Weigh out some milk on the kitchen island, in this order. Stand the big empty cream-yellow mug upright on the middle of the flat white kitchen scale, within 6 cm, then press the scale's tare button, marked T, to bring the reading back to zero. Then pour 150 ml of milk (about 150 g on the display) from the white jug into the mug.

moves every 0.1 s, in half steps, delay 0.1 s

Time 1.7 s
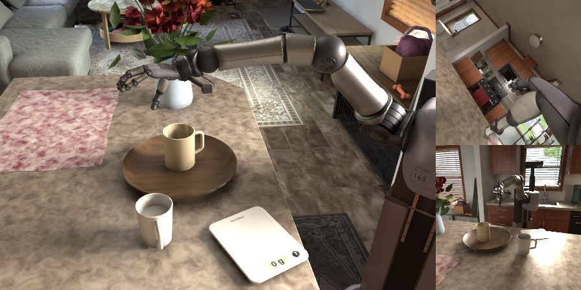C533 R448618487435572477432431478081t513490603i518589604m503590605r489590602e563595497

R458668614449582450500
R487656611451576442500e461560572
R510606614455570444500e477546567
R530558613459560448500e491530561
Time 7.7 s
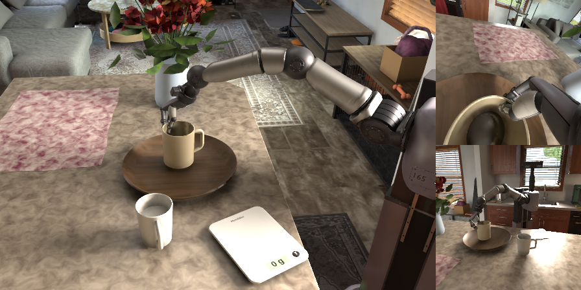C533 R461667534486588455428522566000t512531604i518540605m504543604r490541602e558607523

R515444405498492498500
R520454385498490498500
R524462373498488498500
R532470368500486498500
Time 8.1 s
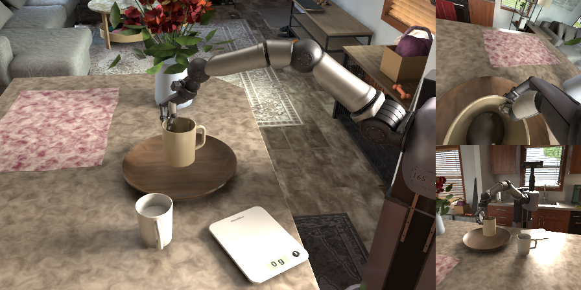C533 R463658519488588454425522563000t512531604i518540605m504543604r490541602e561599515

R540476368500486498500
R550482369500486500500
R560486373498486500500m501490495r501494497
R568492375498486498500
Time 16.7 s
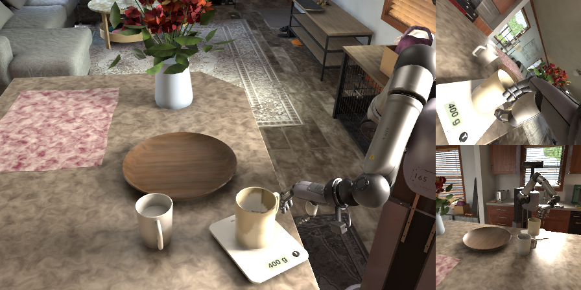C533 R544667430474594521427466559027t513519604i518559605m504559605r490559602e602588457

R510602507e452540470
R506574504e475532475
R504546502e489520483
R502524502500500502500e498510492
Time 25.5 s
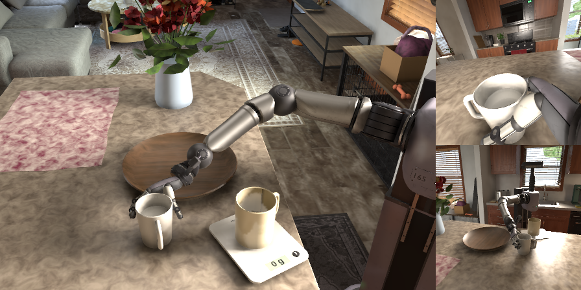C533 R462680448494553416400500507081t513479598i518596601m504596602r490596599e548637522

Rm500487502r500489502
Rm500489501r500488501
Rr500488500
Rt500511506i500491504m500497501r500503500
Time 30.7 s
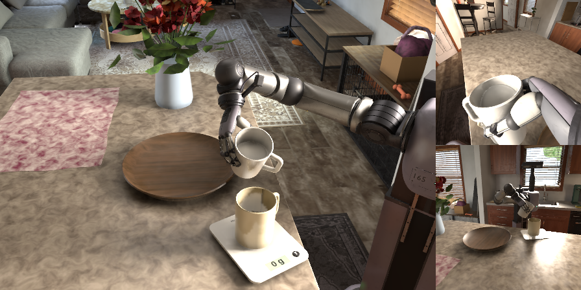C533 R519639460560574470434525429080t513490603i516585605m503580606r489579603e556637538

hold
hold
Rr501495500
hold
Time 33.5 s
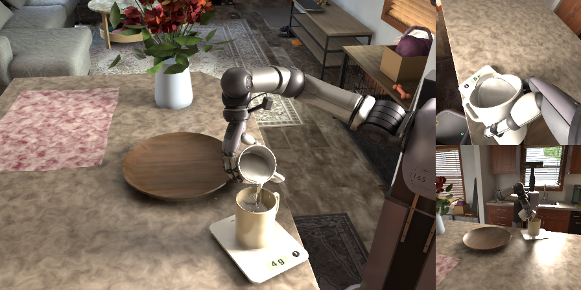C533 R521647456557582499432547444080t512490603i517585605m503581606r489580603e553625529

R504500498508500502500
R504500498508500502500
R504500498508500502500
R504500498510500502500
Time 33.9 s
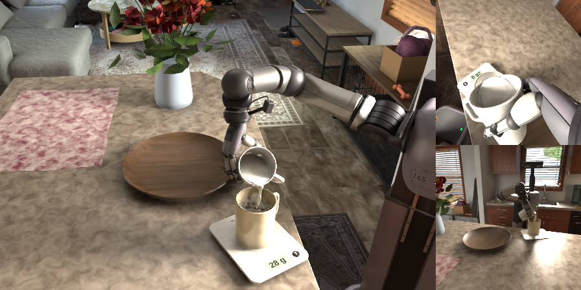C533 R521647456556583503431549446080t512490603i517584605m503581606r490580603e553624527

R502500498510500502500
R502502498510500502500
R502502498508500502500
R504502498508500502500
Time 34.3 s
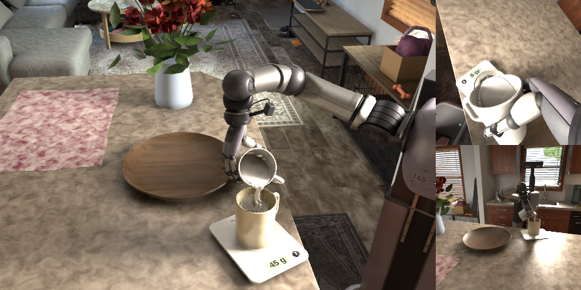C533 R521648456555583508431551449080t513490603i517584605m503581606r490580603e552622525

R504500498508500502500
R504500498510500502500
R504500498510500502500
R504500498510500502500
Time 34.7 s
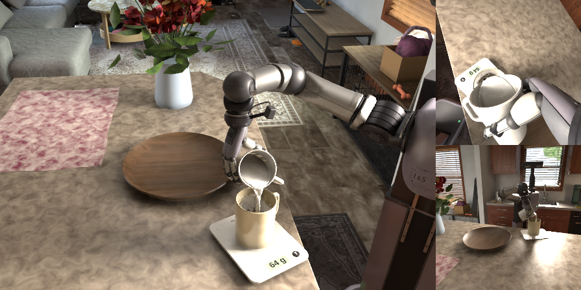C533 R521648456555583511431553451080t513490603i517584605m503581606r490580603e552620524

R504500498508500502500
R504500498508500502500
R502500498506500502500
hold
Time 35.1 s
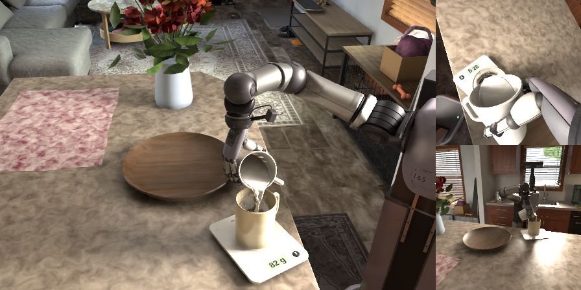C533 R521649456554583515430555453080t513490603i517584605m503581606r490580603e552619522

hold
hold
R504498500
hold
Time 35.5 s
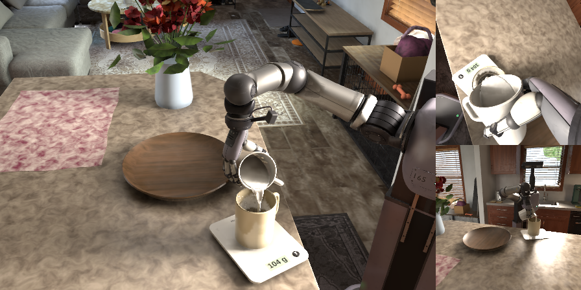C533 R521649456554583516430555454080t513490603i517584605m503581606r490580603e552619522

hold
R504498500502500502500
R504498498504500502500
R504498498508500502500
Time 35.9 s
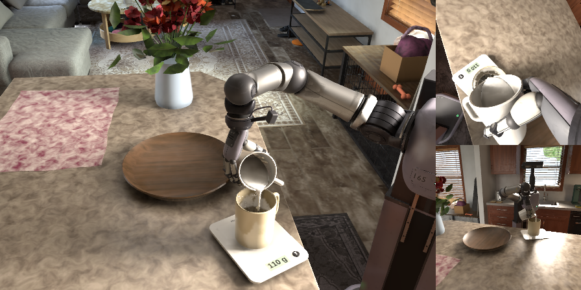C533 R521649456554583516430555454080t513490603i517584605m503581606r490580603e552619522

R504500496510500502500
R502500496510500502500
R502500496510500502500
R504500498512500501500
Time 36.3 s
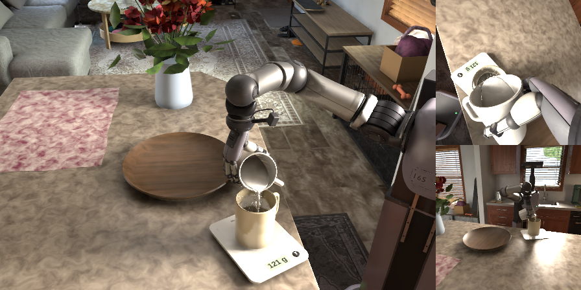C533 R521649455553582520429556457080t513490603i517584605m503581606r490580603e552617520

R504500498512500501500t501551499i500471501r500495500
R504502496510500502500
R504500496
R504498500498500500500
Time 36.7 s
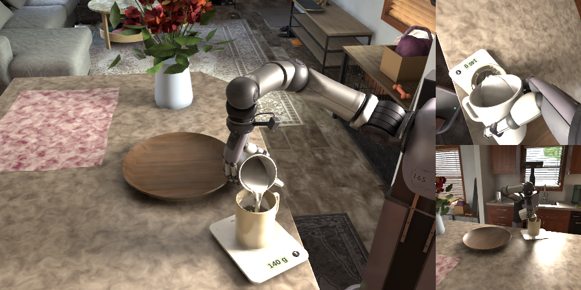C533 R521649455553581525429558460080t513490603i517584605m503581606r489580603e552615517

R502496506486500499500
R502490510474500495500
R501486512466500494500
R500482510462500494500
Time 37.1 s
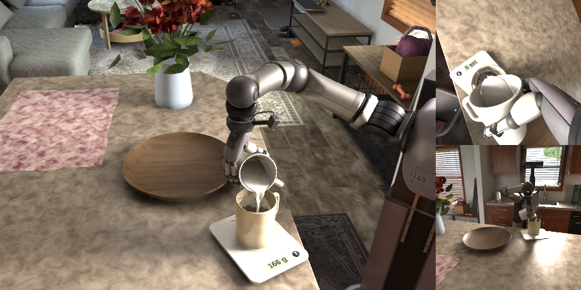C533 R521648456554582518430556455080t513490603i517584605m503581606r489580603e552618522

R500482508464500496500
R502486506472500495500
R504490504482500497500
hold
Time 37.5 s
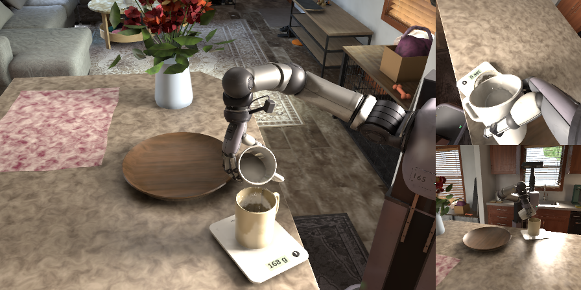C533 R521646456556583502431548445080t513490603i517584605m503581606r489580603e553623528

hold
hold
hold
hold
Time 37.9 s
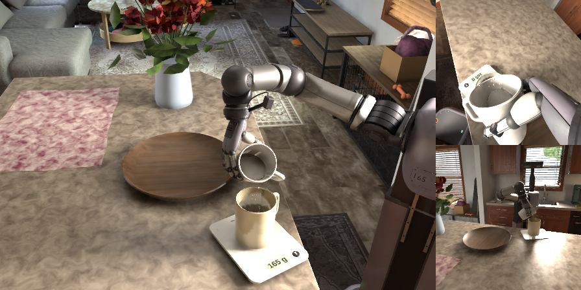C533 R521646457557582500432547444080t513490603i517584605m503581606r489580603e553624528

hold
hold
hold
hold
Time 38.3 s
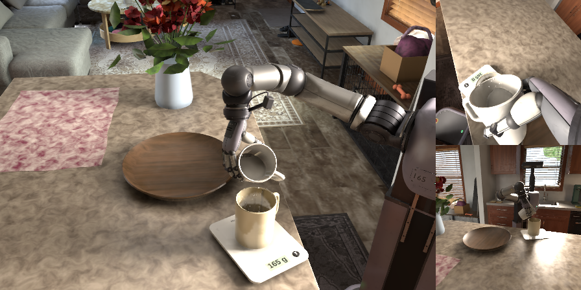C533 R521646457557582500432547444080t513490603i517584605m503581606r489580603e553624528

hold
hold
hold
hold
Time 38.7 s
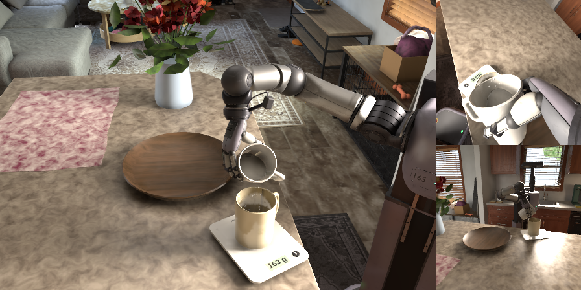C533 R521646457557582500432547444080t513490603i517584605m503581606r489580603e553624528

hold
hold
hold
Rt500551499r501494500
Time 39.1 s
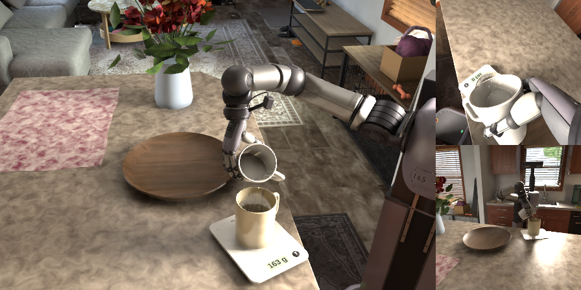C533 R521646457557582500432547444080t513490603i517584605m503581606r489580603e553624528

hold
hold
hold
hold
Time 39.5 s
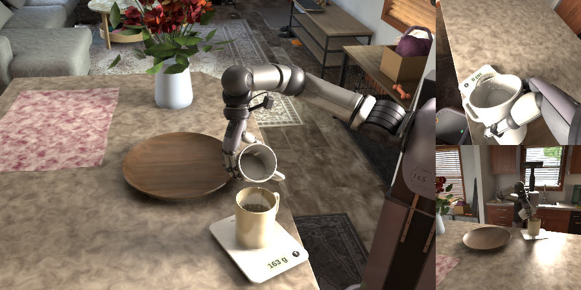C533 R521646457557582500432547444080t512490603i517584605m503581606r490580602e553624528

hold
hold
hold
hold
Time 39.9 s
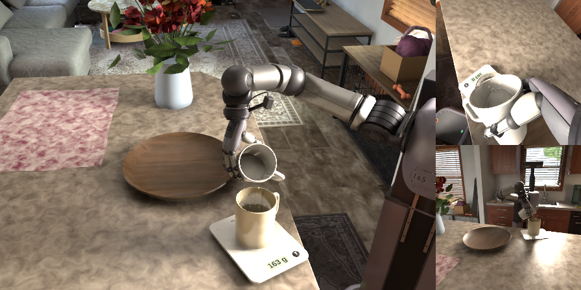C533 R521646457557582500432547444080t512490603i517584605m503581606r490580602e553624528

R502498500498500500500
R502498502494500500500
R502496506488500499500t502551499
R500496510480500497500
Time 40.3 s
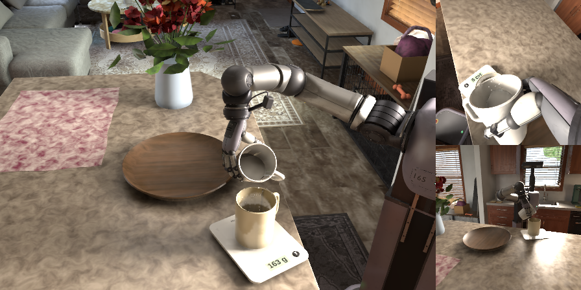C533 R521646457557582499432546443080t512490603i517584605m503581606r490580602e553625529

R501496514474500495500
R501500516468500494500
R499504520462500494500
R499512526460500494500
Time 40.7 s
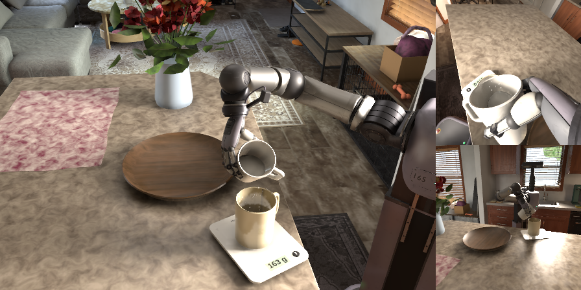C533 R521645458559580486433539437080t512490603i517584605m503581606r490580602e554632535

R497522530458500494500
R496530534460502494500
R486534537462506494500t503551499
R472532539464510496500
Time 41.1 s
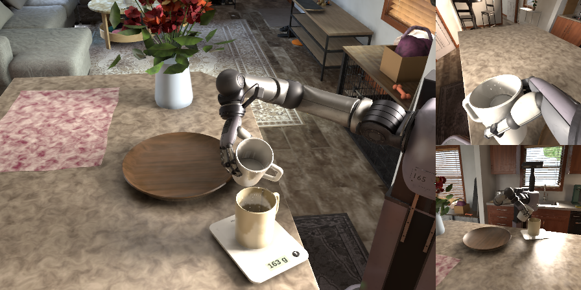C533 R520649463561572468433525430080t512490603i517584605m503581606r490580602e558646542

R452524540470516499500e521542521
R434516539474524501500e515518515
R415506532480532503500e506502506
R403498525482540503500e498492498
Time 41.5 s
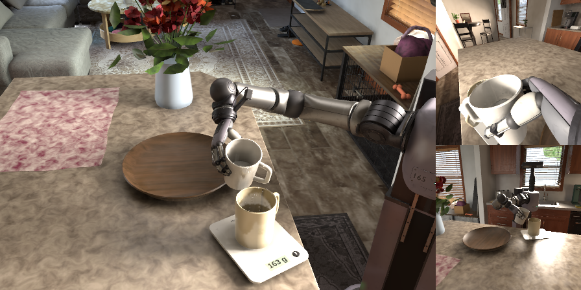C533 R512652469558565450427514433080t512490603i517584605m503581606r490580602e561651545

R397494513484544505500e492482492
R396494503486546505500
R399496489486546505500
R405500477488546505500
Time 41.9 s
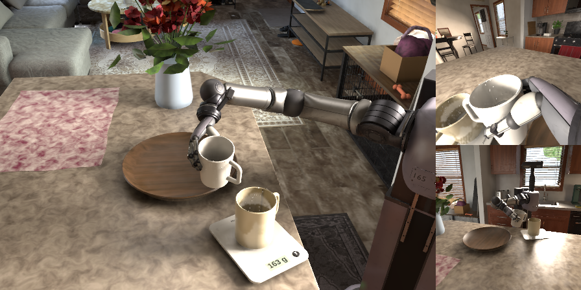C533 R494652470542560432413507451080t512490603i517584605m503581606r490580602e559648543

R410510464488546505500t504551499i499472501
R414520456488544505500
R421536446486544505500
R427550438488542505500
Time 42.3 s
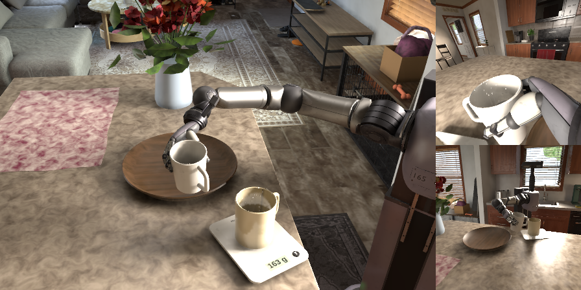C533 R478653465523556420403502474080t513490603i517584605m503581606r489579602e556643539

R436566429488540505500
R444578427490536504500
R455582432490532504500
R463582444492526502500
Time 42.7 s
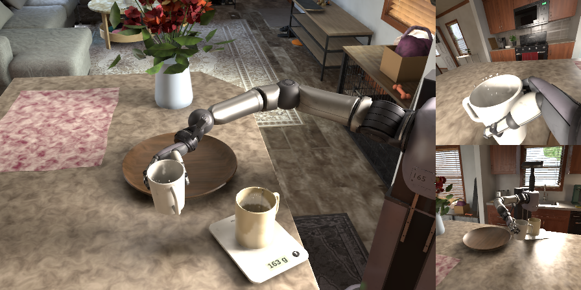C533 R467663454503551414400499495080t513490603i516584605m502581606r489579602e552637531

R476572459494520502500
R487560473
R493542484498506500500
R500528494
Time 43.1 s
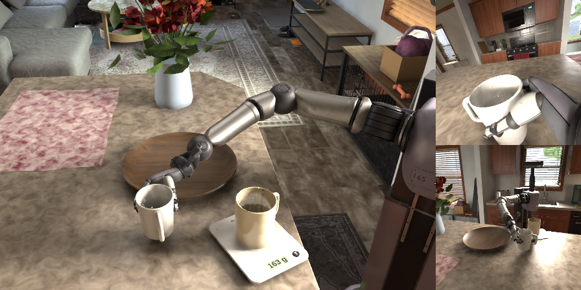C533 R462675447494548413400497506080t513490603i516584605m502581606r489579602e549639524

R502514498500502500500
hold
Rt501551499r501493500
hold
